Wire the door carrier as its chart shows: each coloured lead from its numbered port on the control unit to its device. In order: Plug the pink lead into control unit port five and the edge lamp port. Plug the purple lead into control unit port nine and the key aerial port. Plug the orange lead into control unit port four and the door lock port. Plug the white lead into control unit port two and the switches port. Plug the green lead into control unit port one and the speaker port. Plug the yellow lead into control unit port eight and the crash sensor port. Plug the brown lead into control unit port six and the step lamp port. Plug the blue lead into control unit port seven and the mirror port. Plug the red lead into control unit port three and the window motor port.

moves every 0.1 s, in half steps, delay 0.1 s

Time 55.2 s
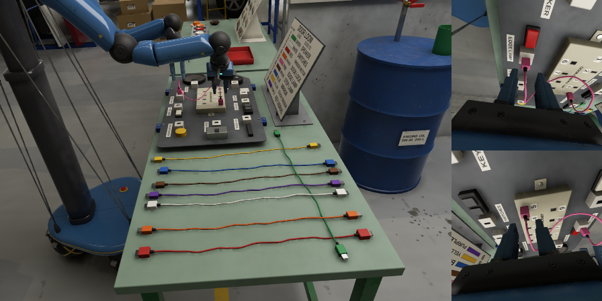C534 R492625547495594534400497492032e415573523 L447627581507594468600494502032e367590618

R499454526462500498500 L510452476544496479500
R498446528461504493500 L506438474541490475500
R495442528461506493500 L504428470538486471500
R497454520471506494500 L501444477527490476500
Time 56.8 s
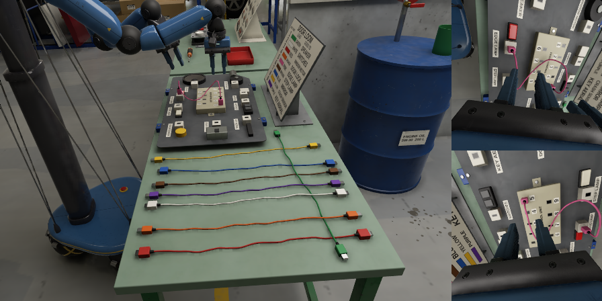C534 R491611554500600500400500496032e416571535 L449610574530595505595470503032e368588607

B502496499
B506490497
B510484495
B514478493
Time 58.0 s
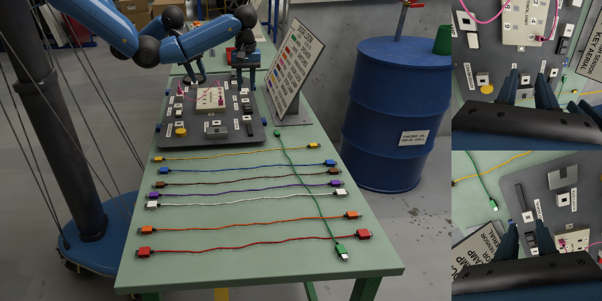C534 R517611508500600500400500504032e439571497 L477610531530595503595470496032e397588573

B533446483
B533446483
B532447483
B531449484
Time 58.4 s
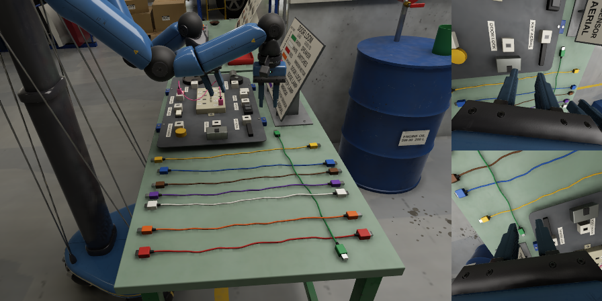C534 R533611476500600500400500510032e454571470 L493611501530595501595470491032e415588548

B529451485
B527454485
B525458487
L497498502 B523463488
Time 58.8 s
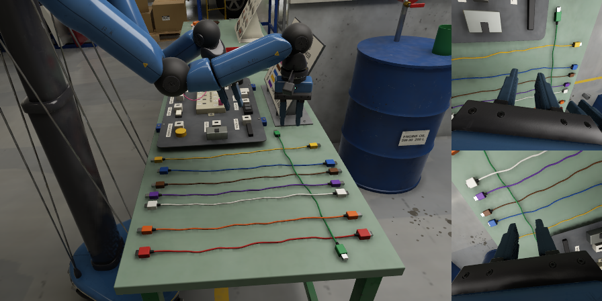C534 R544611447500600500401500514032e465571445 L506611474530595500594470486032e431588524

B520468490
B517473491
B513479493
B510485495
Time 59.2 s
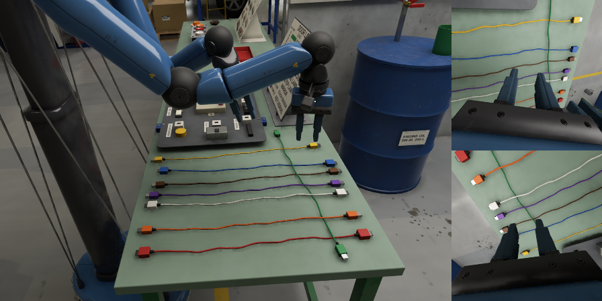C534 R551612428500600500402500517032e473571427 L514611457530595499594470483032e441588508

B506491498
hold
hold
R506512481497494492500 L478520486494484512500
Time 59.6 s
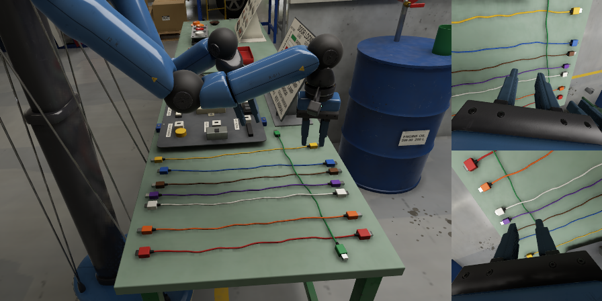C534 R553612424500600500402500518032e475571422 L516611453530595499594470483032e444588503

R516530454495490486500 L461544466487468524500
R518536438497488485500 L454550456485462528500
R516534437494488485500 L453548458488460528500
R514532441492488486500 L450546464491460529500
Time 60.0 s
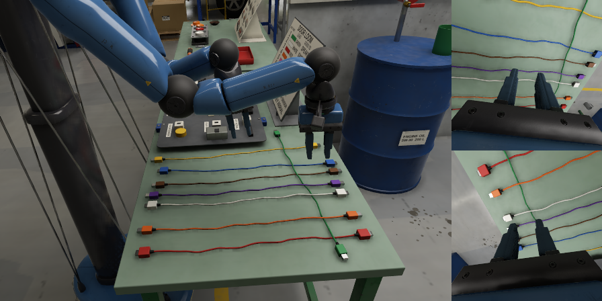C534 R556618415509600498401509510032e472573419 L507620447515599496599486508032e444587502

R511528446492486486500 L449542470494460529500
R509526450491486484500 L447536474496460530500
R507524448490488485500 L445534475501460529500
R505524445488488486500 L444532476502458528500
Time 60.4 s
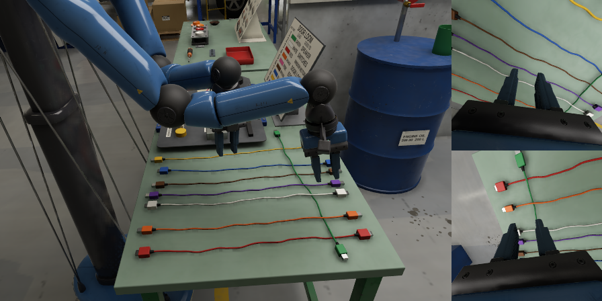C534 R559624402521598493402521499032e468577415 L496629440494600494592508538032e445587499

R504524443489488488500 L447530477504458529500
R502524444489488488500 L446528479506460530500
R502520447486488488500 L446524482510462527500
R499518450487490489500 L445522485512462528500
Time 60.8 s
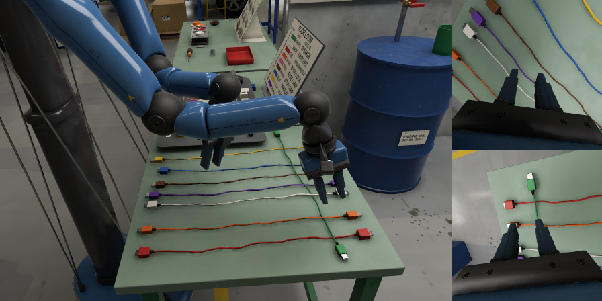C534 R560630390531594487405529488032e464580411 L484636435474596493572523566032e445586498

R497516451487490489500 L446520487515462528500
R494518450486488490500 L446516487517462527500
R494518450484488492500 L446514489519462526500
R492514451484490492500 L447512491520464528500
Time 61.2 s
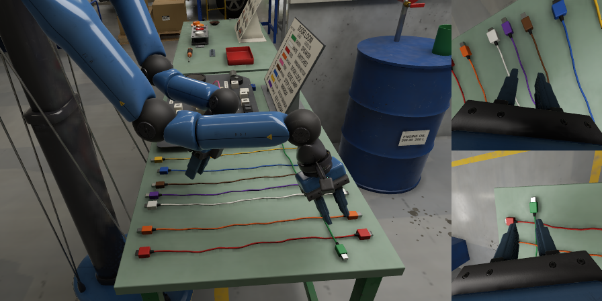C534 R559634379539590481409534476032e459582409 L472640431457590495544526586032e445585495

R491514453484490492500 L447510491521464527500
R491512453484490492500 L450506491523466525500
R488512455484490494500 L451504493526466526500
R488510455484490494500 L452504495527468525500
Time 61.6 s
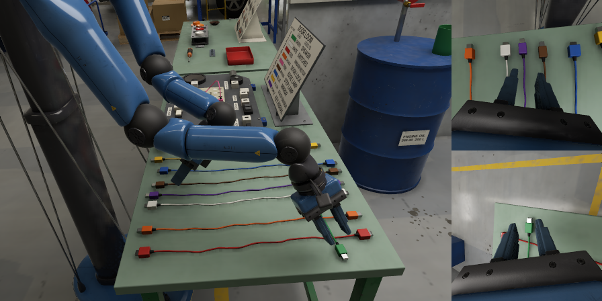C534 R557637368546585473414536465032e454585407 L460642429440580496514516598032e445584494

R488510459484490494500 L455506495526470523500
R490506475489494495500 L472504498518482514500
R497500492496498498500
hold
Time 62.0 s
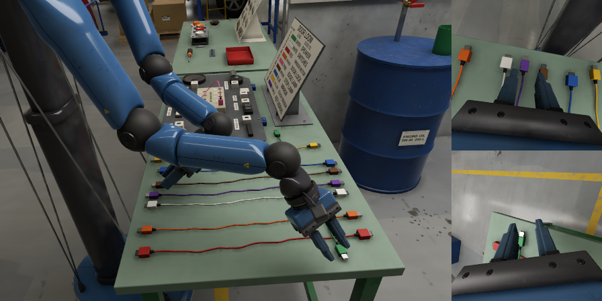C534 R555639361551580469417535456032e450586406 L452643429431572497495500600032e445584492

hold
hold
hold
hold
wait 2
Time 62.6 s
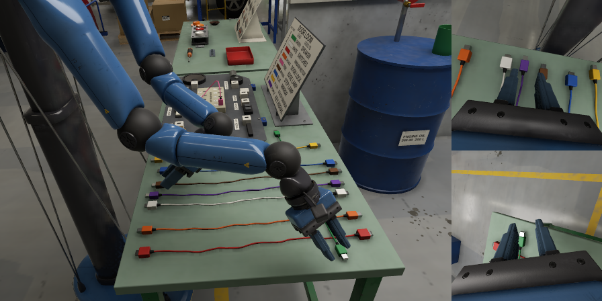C534 R555639361550580469417535456032e450586406 L452643429431572497495500600032e445584492

L477516495500498510500
R502500499 L456534490499498520500
L461534491499500520500
L478526493500500517500
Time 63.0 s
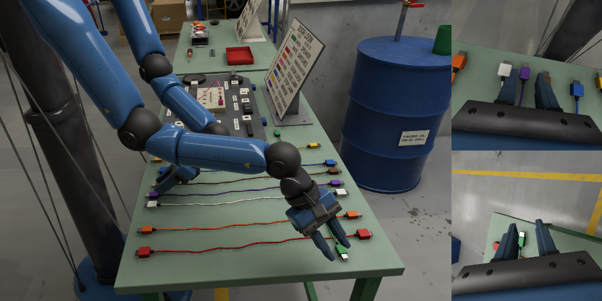C534 R555639361550580468417535456032e450586406 L446648427424565496495500600032e445583490

L488522496499500513500
L494518499500500510500
L498510501499500506500
R498498501
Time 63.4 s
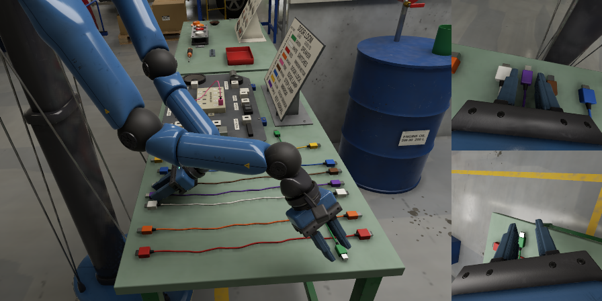C534 R555639361550580469417535456032e450586406 L444652427418557496495499600032e450577483

hold
L500498500500500500468
hold
L500500500
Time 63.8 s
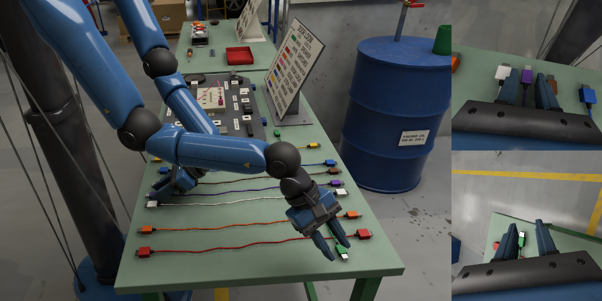C534 R555638361550580469417535456032e450586406 L444652427418557496495500600032e451576483

hold
hold
hold
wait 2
L502490496500500490500
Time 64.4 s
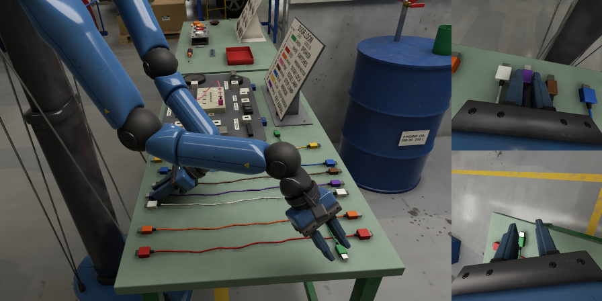C534 R555639361550580469417535456032e450586406 L444652427418557496495500600018e451576483

L505480494501502480500
R501498504500498500500 L503472498499502478500
R503498508499496498500 L501470502496502481500
R507502517496492498500 L502470506488504479500
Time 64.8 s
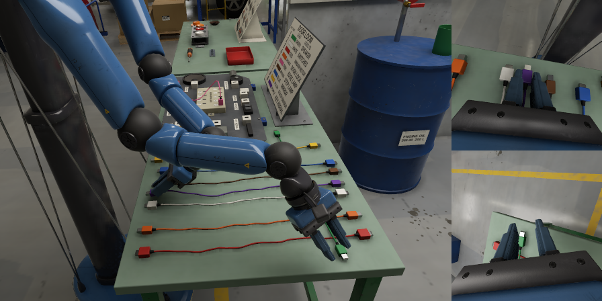C534 R556638361551580469418535455032e450586406 L445647426428569496496502600018e443584491

R511504529493488497500 L507468510479508481500
R515504541490482497500 L514472512472514481500
R519504551488478496500 L516478513466520480500
R519506555488476496500 L519482513463522479500
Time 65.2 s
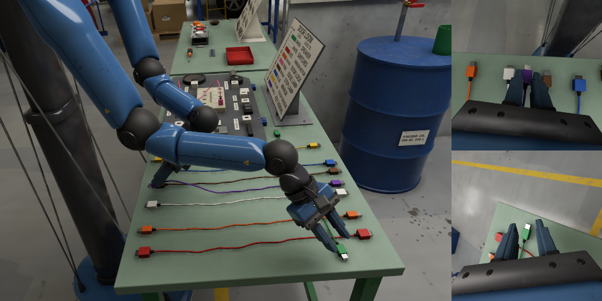C534 R558639368556577470424534445032e449587408 L447641428438577489506519598018e438588498

R519506558487476495500 L519486513463524479500
R517504559487476495500 L520490515465526475500
R516504560487474495500 L520494515467526474500
R514502561487474495500 L519494516467526474500
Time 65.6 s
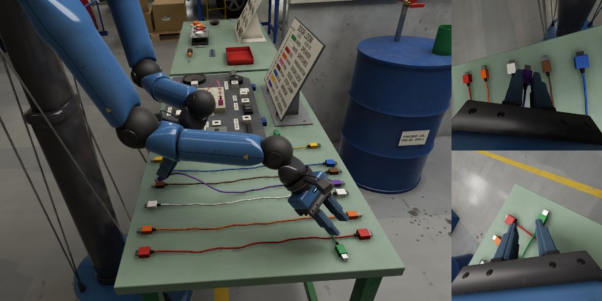C534 R562641381564572474437529428032e447588412 L452639431449583477529542586018e433592507

R511500561488476494500 L519494516468526472500
R510500562487476492500 L520496518471526469500
R508500563485476493500 L518498519472526468500
R506500564485476493500 L518498519472526468500
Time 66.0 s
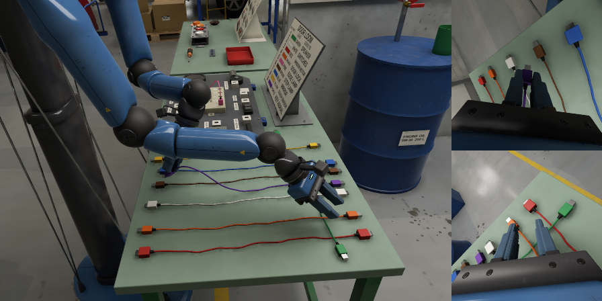C534 R565641395572567479453523415032e445590416 L456638435462586466556551566018e428594515

R504500564487476492500 L518498519475526469500
R502500562487476492500 L518498522478528466500
R502500562487476492500 L516496523479528463500
R499502564487476492500 L515492521479526463500
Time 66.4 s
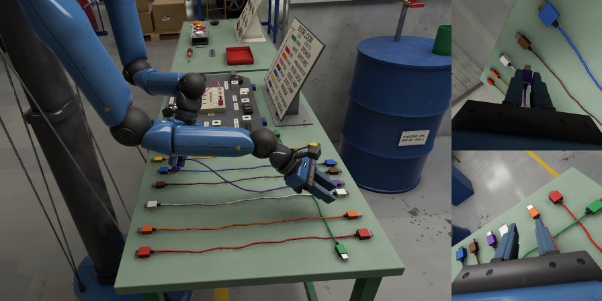C534 R566641409578560486471516406032e441591419 L460637440476587456580543542018e421595523

R496502564487476492500 L516486523481526462500
R494500563487476492500 L515478524484526460500
R492500565487476492500 L515472524487526460500
R491502563486476490500 L515468524488526459500
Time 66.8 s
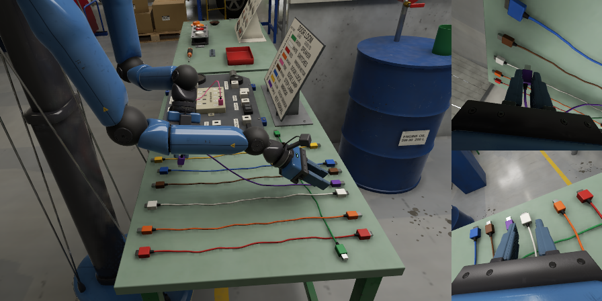C534 R565642424584555495490507401032e438592421 L464633445492585448596521520018e414595531

R490504559489478491500 L512466524489524461500
R494504536494488495500 L506478515494514477500
hold
L500500500
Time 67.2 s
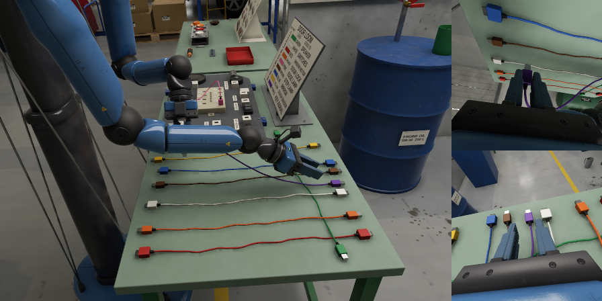C534 R563642434587550501502500400032e436593423 L466627449503582443600500505018e407595537

L502500499500500500500
hold
hold
hold
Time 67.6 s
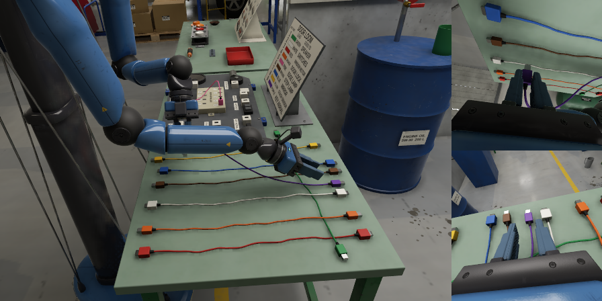C534 R563642433587550502502500400032e436593423 L466628449503582443600500505018e407595537

R498500501
hold
R519510499500498503500
R549524497499496506500
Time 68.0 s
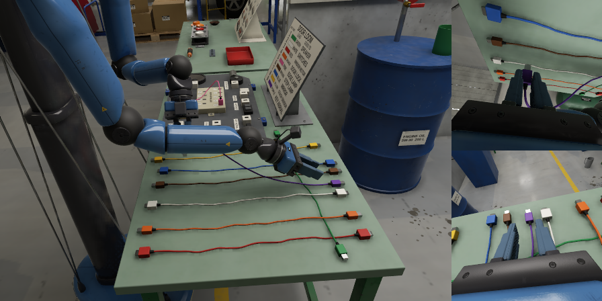C534 R563643434586550502502500400032e436593423 L466628449503582443600500505018e407595537

R561530496500496507500 L500500500
R550530499
R532528500500500503500
R512524499500500503500
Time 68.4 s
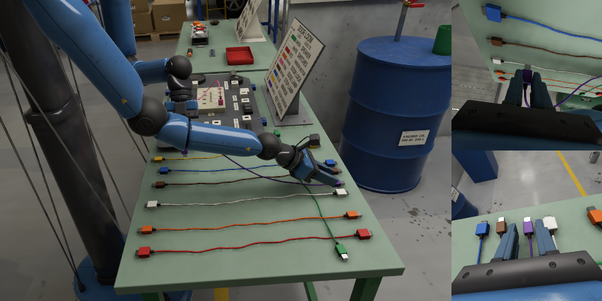C534 R575649433584554503504500400032e451587424 L466628449503582443600500505018e407595537

R500516500
hold
R500500500
R500500500500500500468
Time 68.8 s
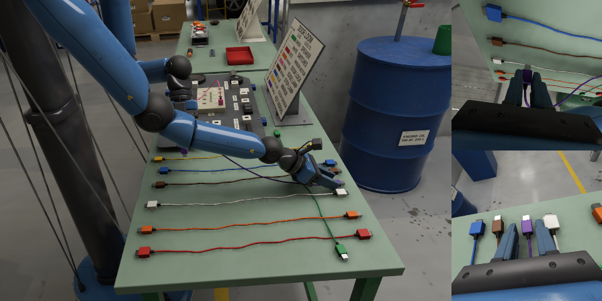C534 R576652433584554503504500400032e455585424 L466628449503582443600500505018e407595537

hold
hold
hold
R500498500
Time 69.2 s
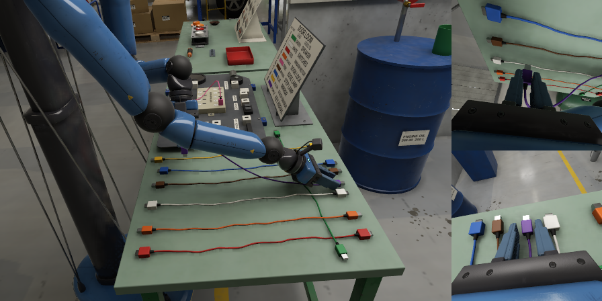C534 R576652433584554503504500400018e455585424 L466628449503582443600500505018e407595537

hold
hold
hold
R477482499501500494500
R456466497504502488500 L502500499
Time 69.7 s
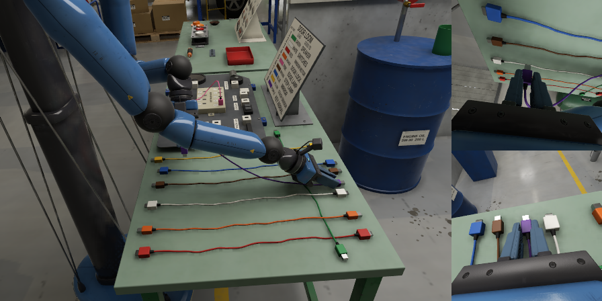C534 R576652433584554503504500400018e455585424 L466628449503582443600500505018e407595537

R454462494507506490500 L509500499503502498500
R467462489513510498500 L518502497505504494500
R488472486520518508500 L529504496509504491500
R504484482524524517500 L541506495511506492500
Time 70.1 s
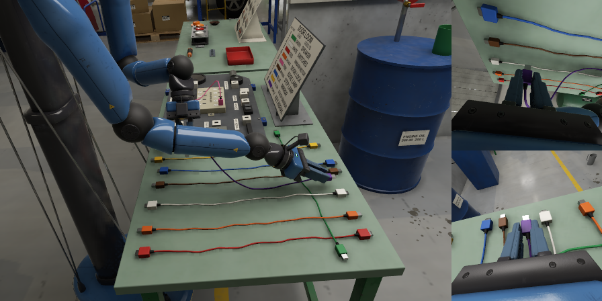C534 R567644432587550503500506400018e441591422 L468628449503583444600498503018e409595535

R514486482527528520500 L549504497513506491500
R516486481531530522500 L552502497513506491500
R512486482531530522500 L549500497513506491500
R507488483528532522500 L548498498515506490500
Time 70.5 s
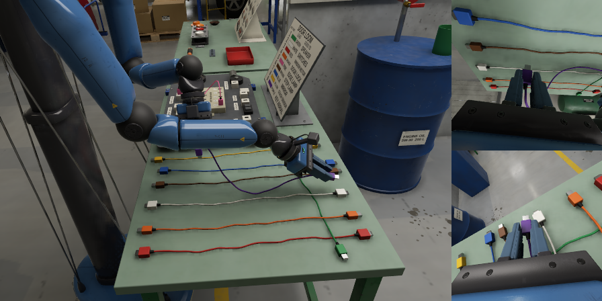C534 R569641428579562497477525406018e445590422 L478629448507588452600491498018e416596528

R504490485528534522500 L547496501515506490500
R502492486526534523500 L550494501513506491500
R501490487526534523500 L552492500514506492500
R499488488526536523500 L550488501514506492500
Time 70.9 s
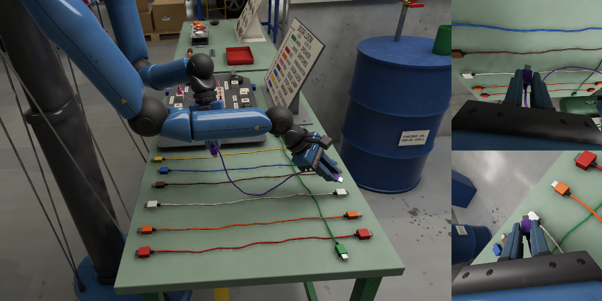C534 R571639424566575494450537422018e453586422 L489628448511591461598485492018e424595521

R496484491523536523500 L551486503514506492500
R491478491522536521500 L550486504514506492500
R490472493521538522500 L548482505515506494500
R487468495522538524500 L548480505515504494500
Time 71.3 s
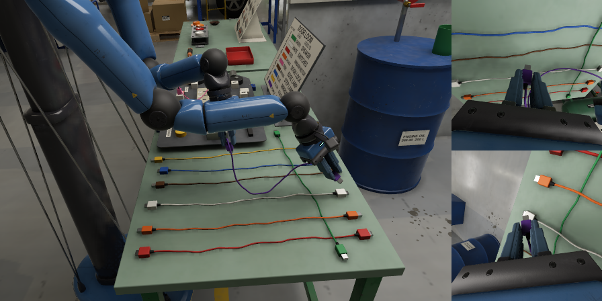C534 R570636422550586493425539447018e460582422 L501626448514595471597481485018e433593514

R484464494519538523500 L548478505515504494500
R484462494517538524500 L547476508515504494500
R481458494517540524500 L549472510515504494500
R479454495515540524500 L549470510517504496500
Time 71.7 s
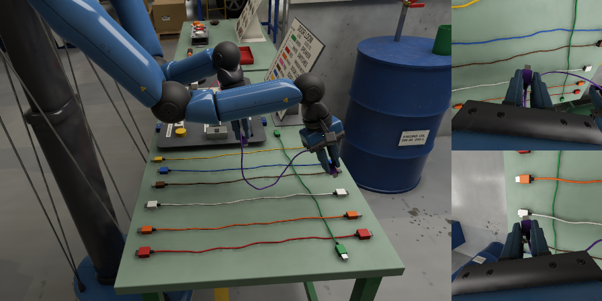C534 R566628420532595495407530478018e468577421 L511621450517597482595479479018e442590508

R476450497512540524500 L546468509515504497500
R473446497511540526500 L544466510515504497500
R470442496510540527500 L544462513515504497500
R472444498507538524500 L541464513515502497500
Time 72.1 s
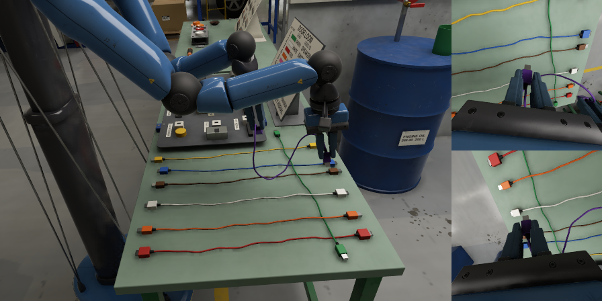C534 R561617419512599498401512511018e475571420 L522614452520598493594479474018e451585502

R482466498503522515500 L523478508
R494488499502506506500 L507492503
hold
hold
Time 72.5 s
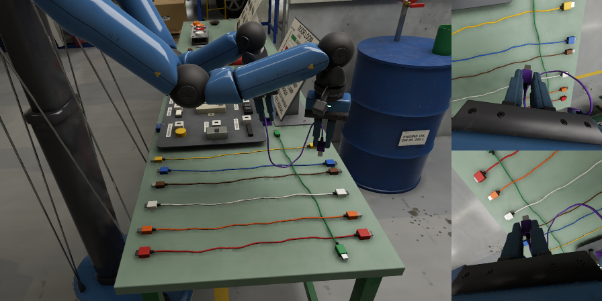C534 R557609419500600500404500529018e479567419 L528609454521598499594480471018e456582499

hold
hold
hold
L500498497
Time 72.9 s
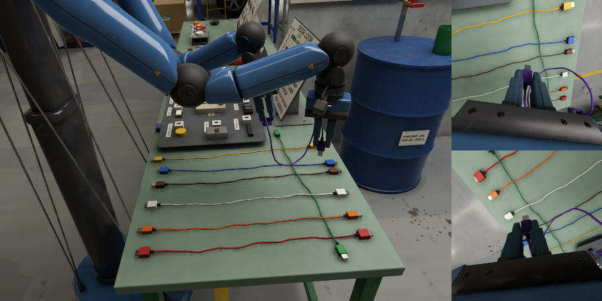C534 R557609419500600500404500529018e479567419 L528609454521598499594480471018e456582499

hold
hold
L498500501
hold
B499501501
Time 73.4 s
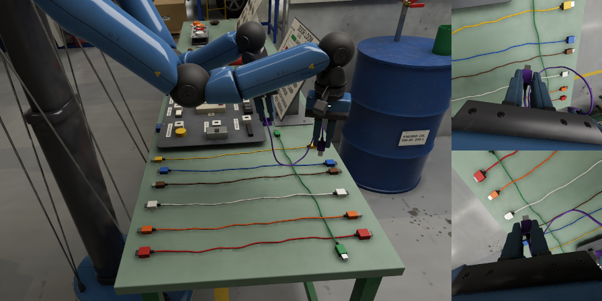C534 R557609419500600500404500529018e479567419 L528609454521598499594480471018e456582499

B495506505
B490513511
L496496505500500500500 B484519517
B479525523
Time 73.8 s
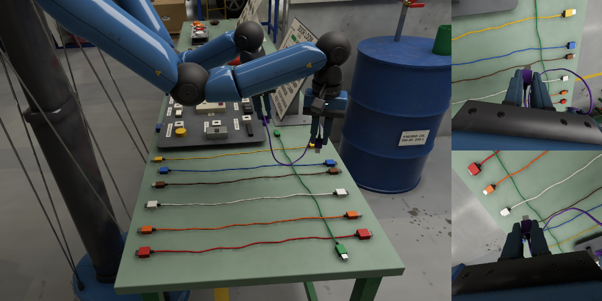C534 R556610426500600501404500527018e478567424 L526610460521598500594480473018e453582502

B474531527
B471535531
B468538534
B466539535
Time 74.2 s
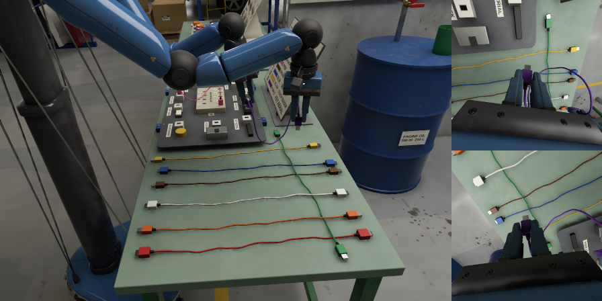C534 R548609456500600500402500518018e471567444 L514609487521598502596480482018e440581520

B465540536
B465540537
B466539535
B469537533
